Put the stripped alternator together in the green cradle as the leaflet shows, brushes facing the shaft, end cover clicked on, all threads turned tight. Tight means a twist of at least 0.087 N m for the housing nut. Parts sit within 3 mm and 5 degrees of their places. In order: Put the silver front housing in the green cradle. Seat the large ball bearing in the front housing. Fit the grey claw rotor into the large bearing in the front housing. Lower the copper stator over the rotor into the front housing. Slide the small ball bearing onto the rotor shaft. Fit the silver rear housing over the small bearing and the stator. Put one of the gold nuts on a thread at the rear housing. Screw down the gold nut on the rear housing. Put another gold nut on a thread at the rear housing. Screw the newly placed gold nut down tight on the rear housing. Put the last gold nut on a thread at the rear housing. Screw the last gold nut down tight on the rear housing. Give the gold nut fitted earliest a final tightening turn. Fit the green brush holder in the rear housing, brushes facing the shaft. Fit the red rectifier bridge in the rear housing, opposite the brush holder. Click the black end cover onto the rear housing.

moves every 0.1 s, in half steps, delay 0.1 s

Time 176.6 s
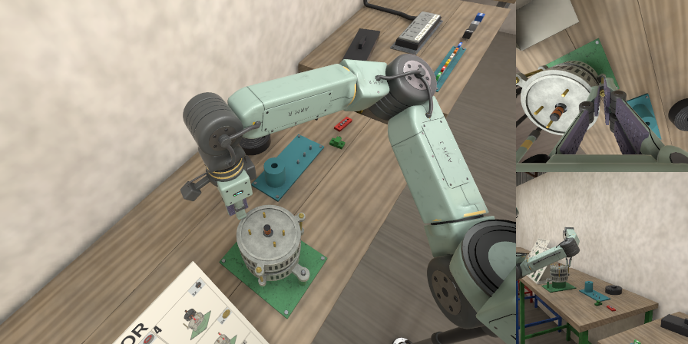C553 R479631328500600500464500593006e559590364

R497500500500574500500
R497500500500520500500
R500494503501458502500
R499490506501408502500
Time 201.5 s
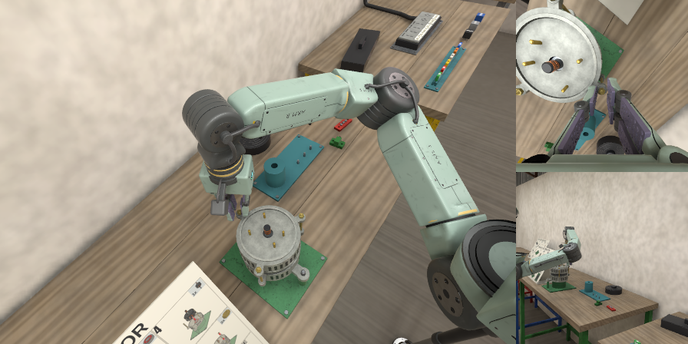C553 R478630328499600500400499501016e555598367

R500504500500428500500e503494498
hold
hold
R498502501500500500500
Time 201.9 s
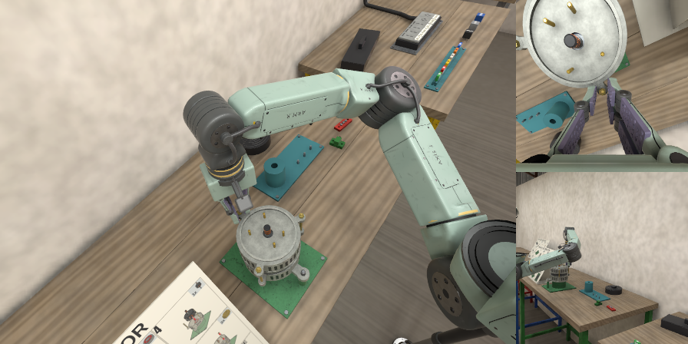C553 R479631328500600499409499459016e556597366

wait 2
R500502500500500500484
R501502502500506500500
R500502500500532500500
R500502500500560500500
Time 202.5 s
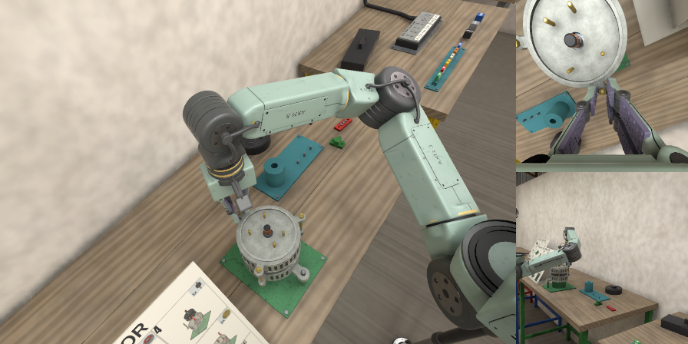C553 R479631328500600500408500460012e556597366

R502502499500574500500
R502502499500572500500
R502502499500544500500
R500502500500518500500
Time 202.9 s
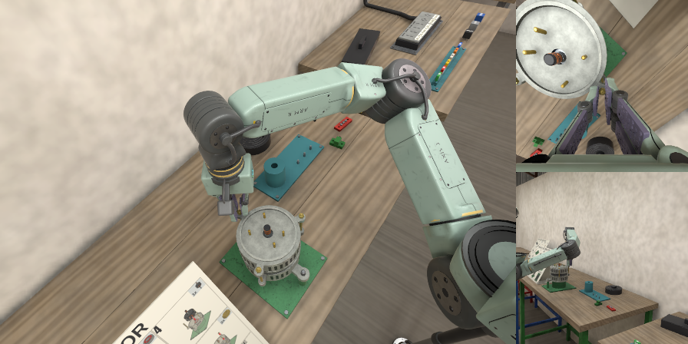C553 R479631328500600500400500506009e558592365

hold
hold
R500500500500530500500
R499500498500562500500e503490498
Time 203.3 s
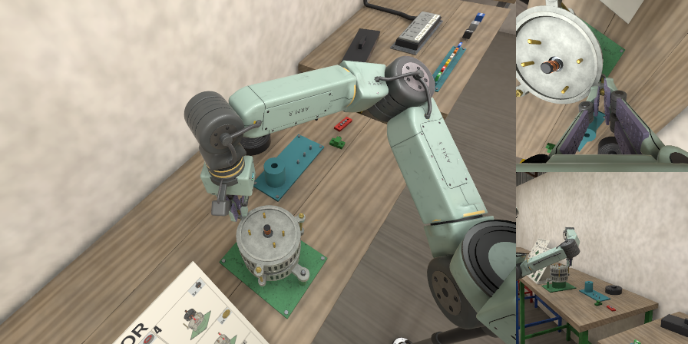C553 R479631328500600499401500514006e559591365

R499500498500576500500e499496498
R499500498500572500500
R499500498500546500500
hold
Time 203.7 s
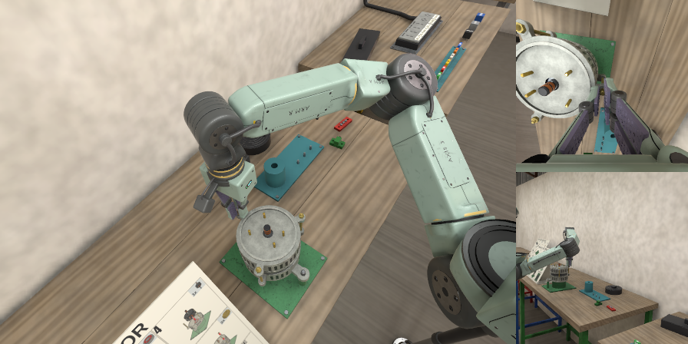C553 R479631328500600499418500558006e559589364

hold
hold
R498500501500530500500e493518508
R497500500500562500500
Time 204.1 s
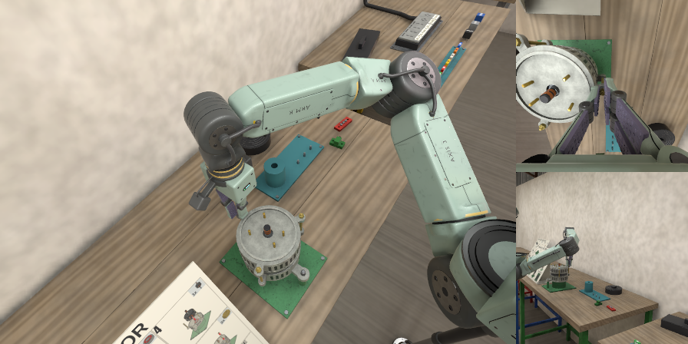C553 R479631328500600500423500564006e560588363

R497500500500576500500e498504501
R497500500501572502500e498508504
R497500500501544502500
R499500498501518502500
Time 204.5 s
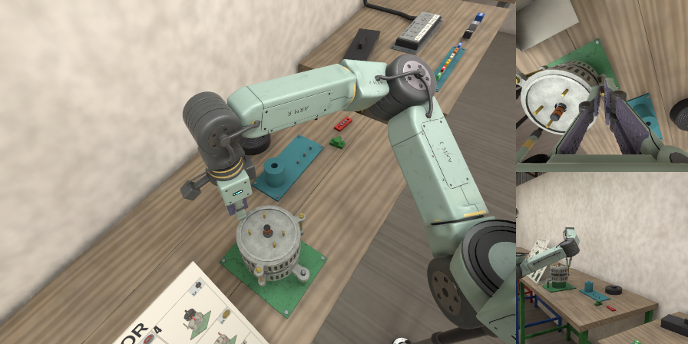C553 R479631328500600499461501592006e559590364

hold
hold
R498500501501528502500
R497500500501556502500e500504503
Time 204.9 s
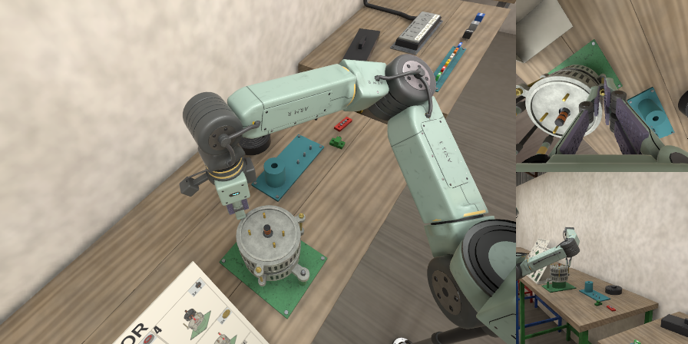C553 R479631328500600500469500595006e559590364

R497500500501570502500
R497500500501568502500
R497500500501544502500
R498500501500518500500e502500499
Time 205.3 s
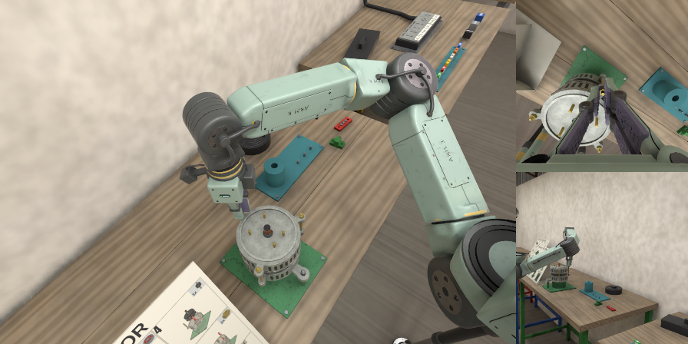C553 R478631327500600500513500599006e559588363

hold
hold
R497500500501500502510
hold
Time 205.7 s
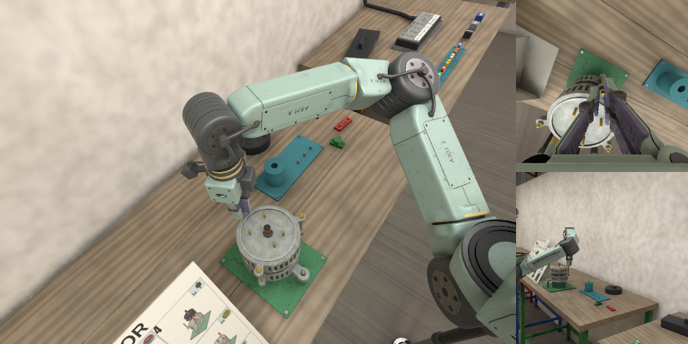C553 R478631328500600500521500598006e559588363

R498500501500490500500
R501498502500450500500
R501494502500406500500
R501494502500382500500
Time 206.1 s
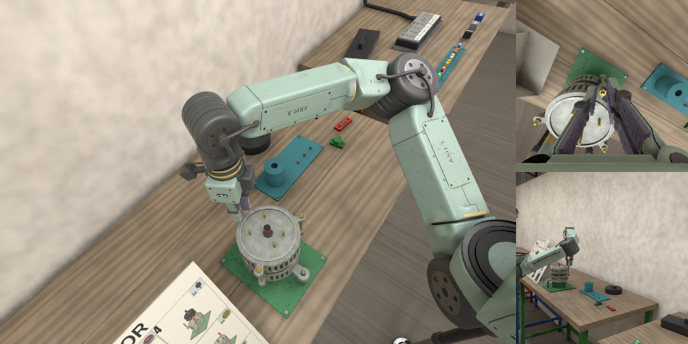C553 R478631328500600500508500600016e559589364

R501498502500378500500
R500500500501378502500e489526508
R500500500501376502500e494514505
R500502500502376499500e503498500
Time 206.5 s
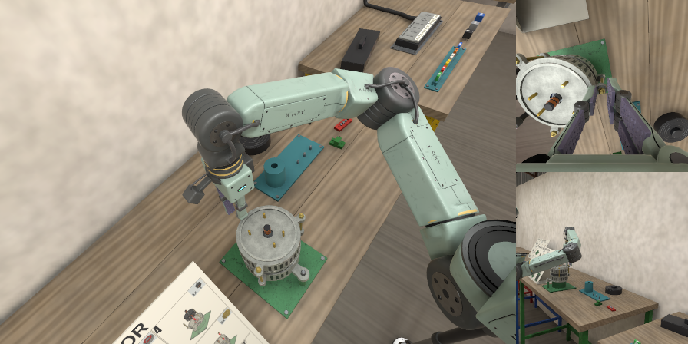C553 R478630328499600499429500571016e555598367

R500506500502378499500e500500500
R501506502500378500500e503500500
R501506502500388500500e504502502
R501504502500426500500
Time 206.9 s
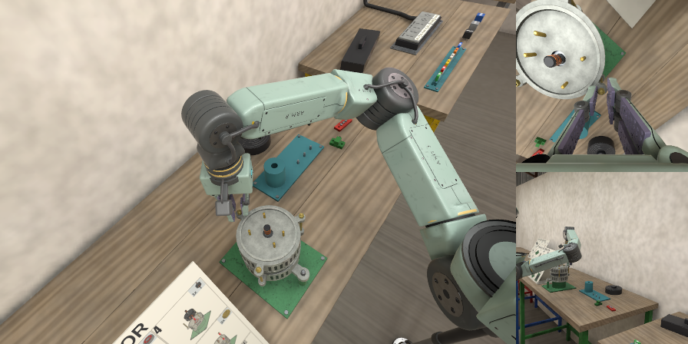C553 R478630328500600500400499491016e555598367

hold
R500500500500494500500
hold
hold
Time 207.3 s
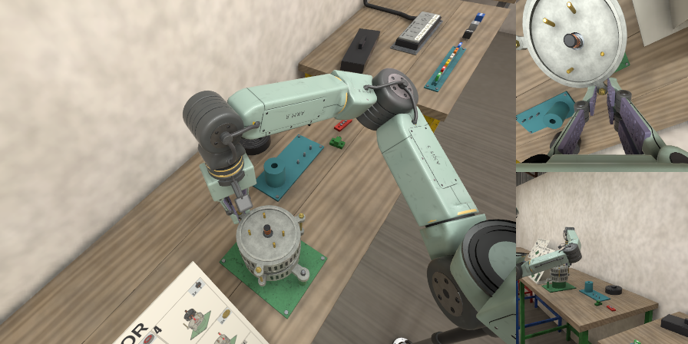C553 R479631328500600499409499459016e555598367

R501502502500506500484
R501502502500516500500
R501502502500540500500
R500502500500562500500
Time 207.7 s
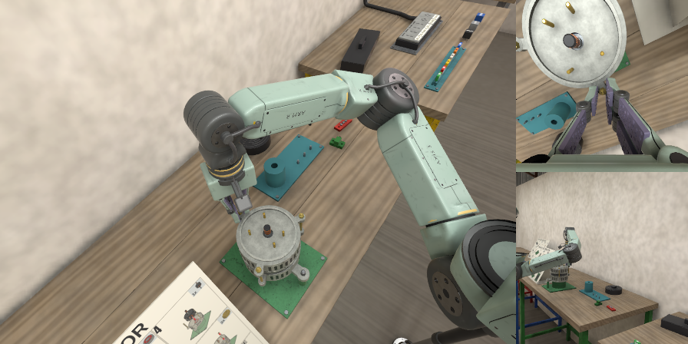C553 R479631328499600499407499463009e556598367

R500500500500574500500
R500500500500572500500e516464488
R500500500500548500500
R500500500500520500500
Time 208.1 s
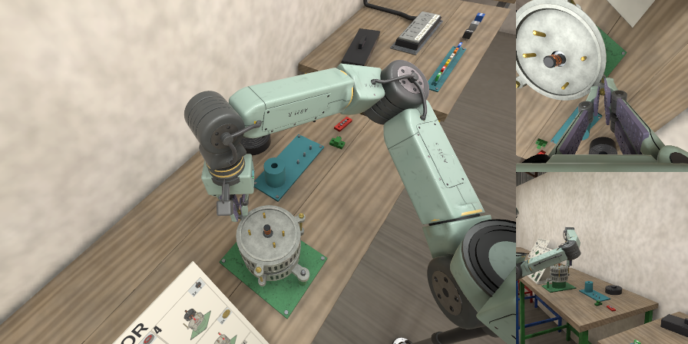C553 R479631328500600499400500509007e558592365

hold
hold
R500500500500524500500
R500500500500548500500
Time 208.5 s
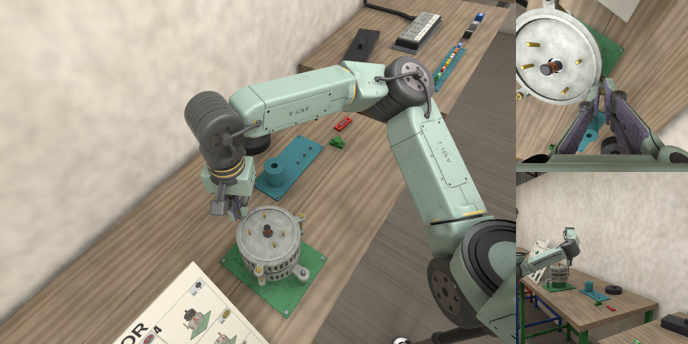C553 R479631328500600499401500517007e559591365

R500500500500560500500e499498498
R500500500501558502500e497506502
R500500500500536500500
hold
